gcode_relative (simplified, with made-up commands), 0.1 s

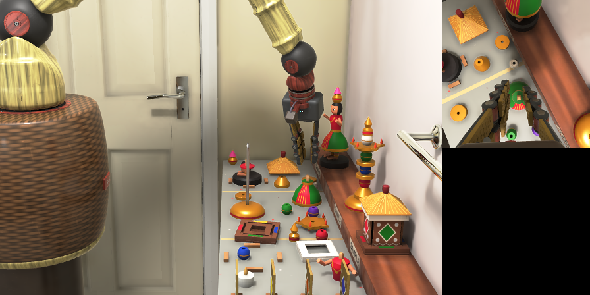R 697 152 127, 14 31 -94, 92 -39 1, 23. Camera 517 -1379 591, -3 96 -28, 100 3 -1

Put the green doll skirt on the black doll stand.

G91 G1 X0.4 Y-1.2 Z-2.5
